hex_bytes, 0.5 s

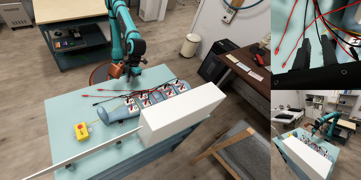R 7 662 577, -14 95 -27, 70 -10 -71, 21. Base. Camera 1651, 5 79 61, 100 -7 0

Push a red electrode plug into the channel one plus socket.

570450A2D980870C24D03800800800
